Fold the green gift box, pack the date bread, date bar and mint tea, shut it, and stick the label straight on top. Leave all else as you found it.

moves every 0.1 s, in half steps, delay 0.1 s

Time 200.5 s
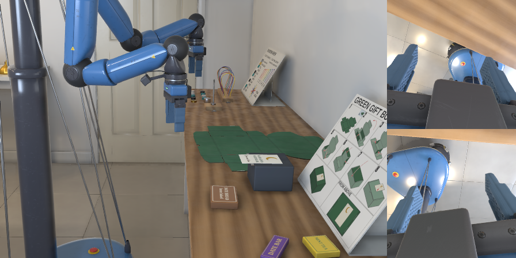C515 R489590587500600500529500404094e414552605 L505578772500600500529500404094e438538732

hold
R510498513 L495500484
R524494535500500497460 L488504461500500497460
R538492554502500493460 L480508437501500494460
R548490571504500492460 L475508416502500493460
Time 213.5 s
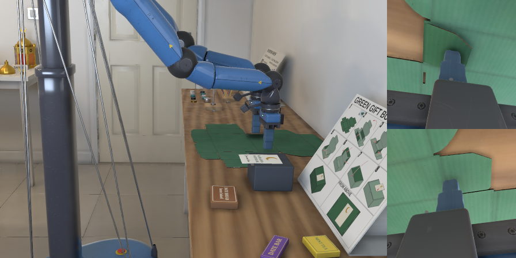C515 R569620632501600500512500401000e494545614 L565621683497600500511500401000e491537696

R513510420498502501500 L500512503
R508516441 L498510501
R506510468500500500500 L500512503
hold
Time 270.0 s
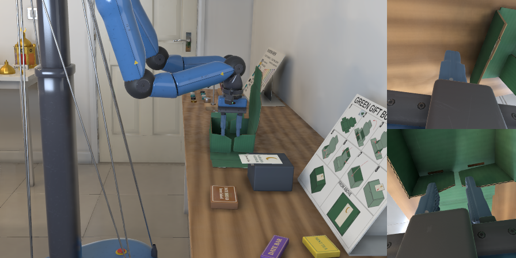C515 R536608632499600500600501497041e462561606 L540617726499595470497470405000e465555718

L505482476512498496500
L503470470488500494534
L504466465473498490500
L503470460469496488533
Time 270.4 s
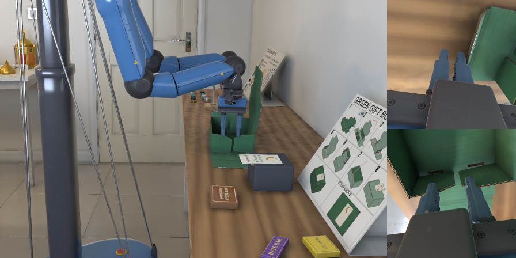C515 R536608632499600500600501497041e462561606 L540612721503599483497483401019e461557713

L503478458470496487500
L503486458475496486519
L502496456478494487500
L504502455482494489504
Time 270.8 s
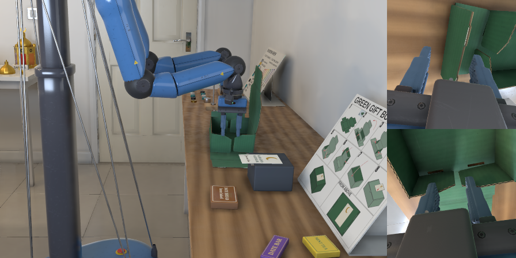C515 R536608632499600500600501497041e462561606 L540607713512593465497465406058e456559713

L504508449484494489500
L504512442489494488493
L503508438495494486500
L502502436501492484479
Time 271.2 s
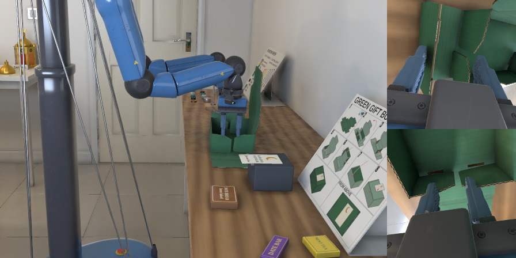C515 R536608632499600500600501497041e462561606 L540608701524585453498453412070e448561711

L502496436508492484500
L502492443515492486500
L505494466511496492500
L504500489
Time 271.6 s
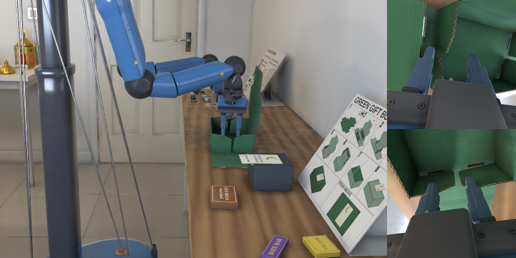C515 R536608632499600500600501497041e462561606 L539606687536584460498458409049e439563707

L504502499500500500500
hold
hold
hold
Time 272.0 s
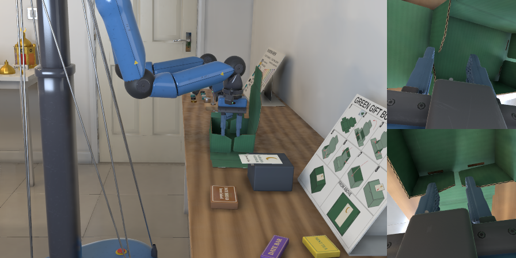C515 R536608632499600500600501497041e462561606 L539606686538584462497460408049e438563706

L505496504
L503488508
L504478512
L502468516
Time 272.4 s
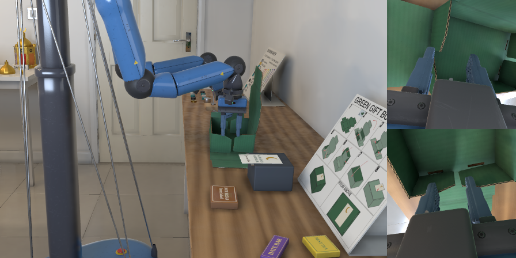C515 R536608632499600500600501497041e462561606 L539604687538584462497460408049e438563706

L501458522
L502450526
L500442530
L500442530
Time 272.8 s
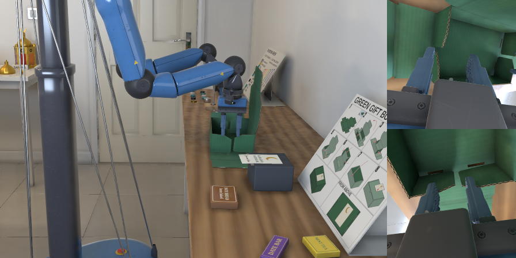C515 R536608632499600500600501497041e462561606 L538596691538584462497460408049e439563707

L502466519
hold
L506502498
hold
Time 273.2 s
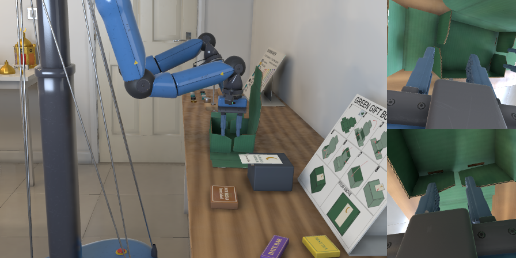C515 R536608632499600500600501497041e462561606 L537586696538584462497460408049e441563708

hold
hold
L508506527510502510460
L511512554519504518460
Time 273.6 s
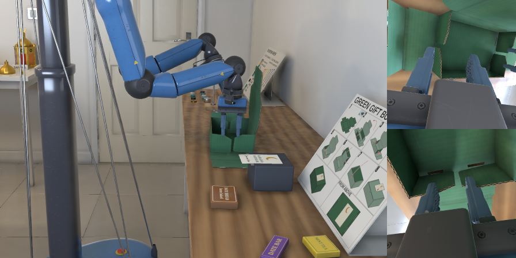C515 R536608632499600500600501497041e462561606 L537587697537585463497461408049e441563708

L512520573523504520460
L512530583524504522500
L514540585524502522462
L512552579524504522500
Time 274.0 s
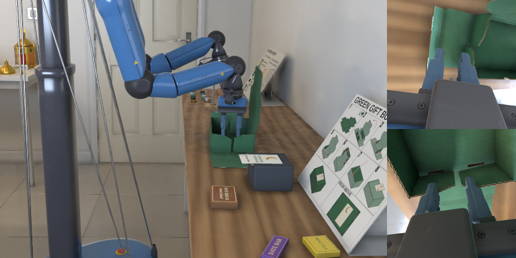C515 R536608632499600500600501497041e462561606 L539591714522595477499477403016e451560711

L508568564524504522500
L508582547523504520500
L505588526522504519500
L502586509519504516500
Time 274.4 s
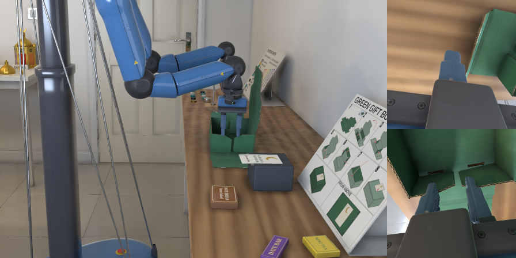C515 R536608632499600500600501497041e462561606 L540607727506600493498493400000e459558713

L501574494512502509500
L502558486
L504540472
L504528459
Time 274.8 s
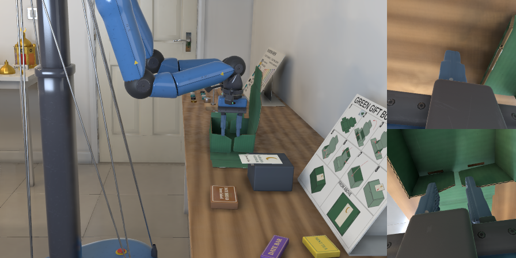C515 R536608632499600500600501497041e462561606 L540622725500600500497500400000e462557712

L504518455
L502510459
L502508466
L504506472
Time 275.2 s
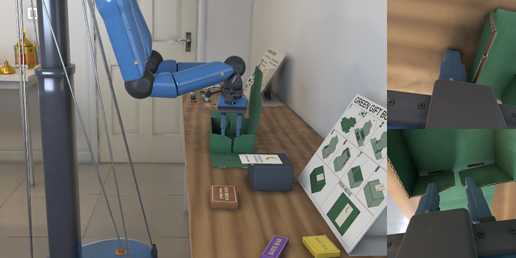C515 R536608632499600500600501497041e462561606 L540624717500600500497500400000e461557709

L506504478
L504506482
L505506484
L502506483
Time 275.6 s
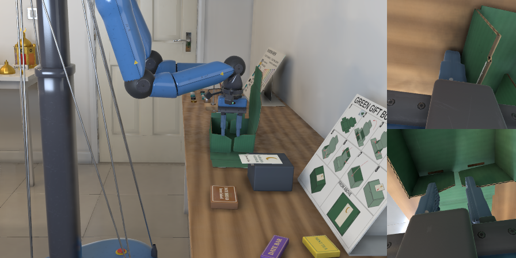C515 R536608632499600500600501497041e462561606 L540625713500600500498500400000e461557708

L504506485
L504506485
L504500485
L504494485
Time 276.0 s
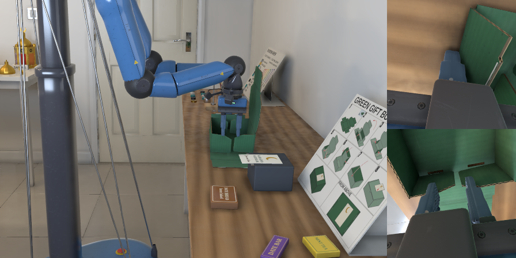C515 R536608632499600500600501497041e462561606 L540625712500600501498501400000e461557707

L504486485
L504482485
L502480483
L503478480
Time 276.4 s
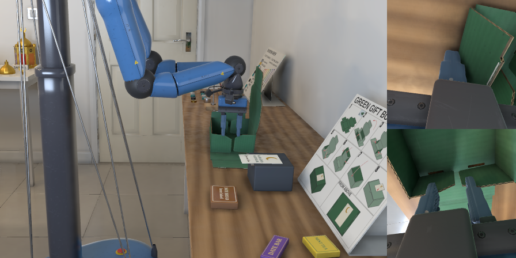C515 R536608632499600500600501497041e462561606 L540621711501600502498502400000e460558707

L502476476
L502478473
L502488479
hold
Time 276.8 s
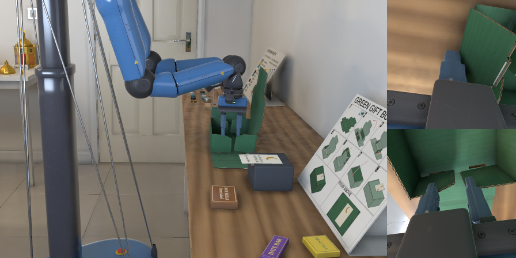C515 R536608632499600500600501498040e462561606 L540616708501600502498502400000e460558706

hold
hold
hold
L504504492
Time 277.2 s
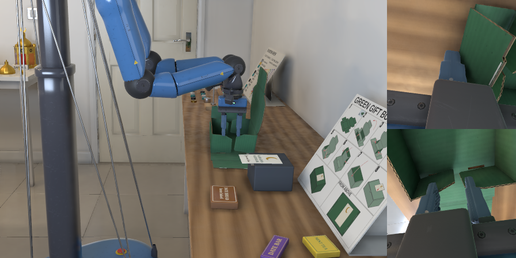C515 R536608632500600500600500497039e462561606 L540615708501600501498501400000e460558706

hold
L503500490
L502488483498500501500
L502480473
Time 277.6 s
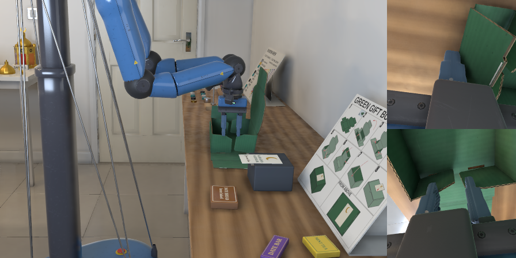C515 R536608632500600500600500497039e462561606 L540615707501600501498501400000e460558706

L502478466
L503482460
L503488458
L502496456
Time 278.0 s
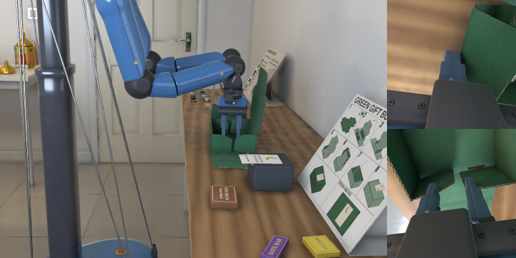C515 R536608632500600500600500497039e462561606 L539609700501600501498501400000e460558704

L503498460
L504500465
L504502472498500501500
L505502486494500499510
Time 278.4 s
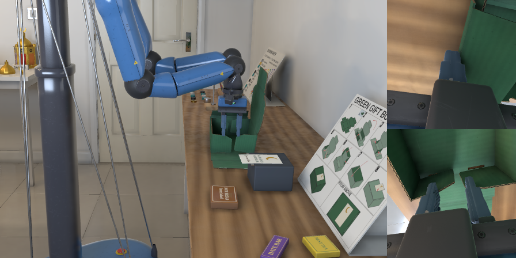C515 R536608632500600500600500497039e462561606 L539608692500600501498501400000e461557702

L504500509485500496509
L505498534474500492528
L505498556467498490500
L504498569463496488540
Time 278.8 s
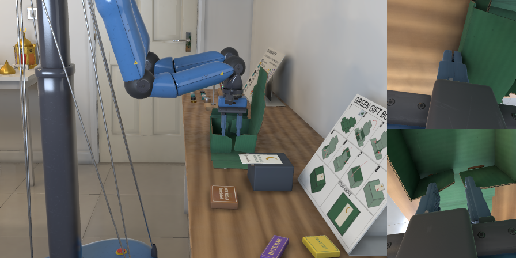C515 R536608632500600500600500497039e462561606 L539607696505599486498486401008e458558705

L504502569462496486540
L505504554468496487531
L505504526482498493500
L505504506
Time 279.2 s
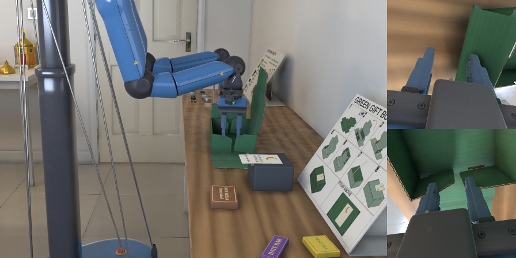C515 R536608632500600500600500497039e462561606 L539607710515591462498461408051e454560712

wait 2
L504502499
hold
R500526497500500500500
R499528498501500504500
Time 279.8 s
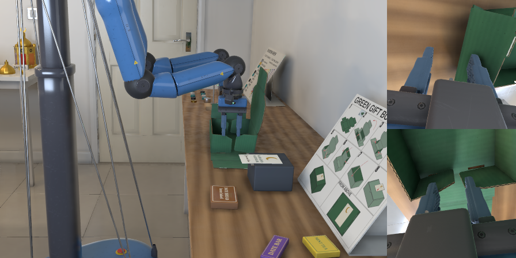C515 R536608632500600500600500497039e462561606 L539607710515591461498461408051e454559713

R498528497500500507500
R496528498500500507500
R496530498500500507500
R493530498502500509500
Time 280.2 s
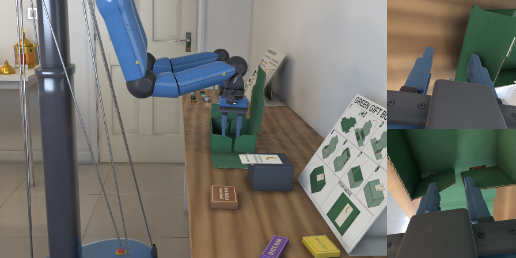C515 R536609632496600500600504497038e464560607 L539607710515591461498461408051e454559713

R493530498500500507500
R493530498499500506500
hold
hold
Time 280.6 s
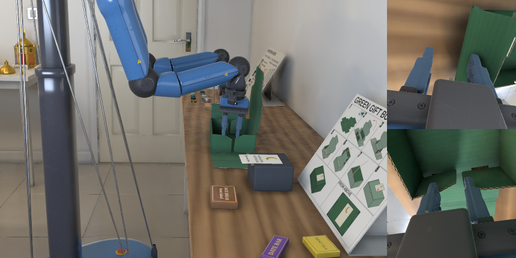C515 R536609632493600500600507497037e465560607 L540607710515591461498461408051e454559713

L504506475486498495513
L503510450474494492515
L501510444476492491500
L502508443484494489500
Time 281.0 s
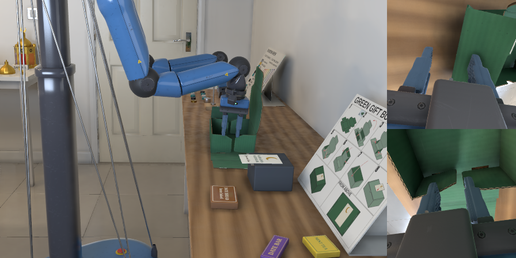C515 R536609632492600500600508497037e465560607 L540608705519586453499452412061e452560712

L503502440495494486496
L502498439506492485482
L502492439521492484500
L502488446526492485500
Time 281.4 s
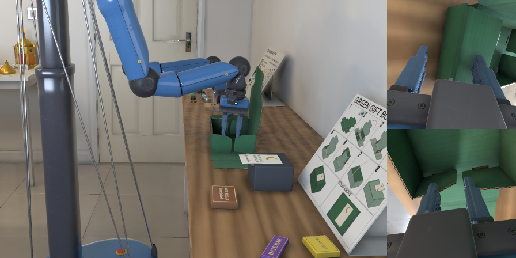C515 R536609632492600500600508497037e465560607 L539608692531581450498448414066e443562708

L503492468518496491500
hold
L504502499500500500500
hold
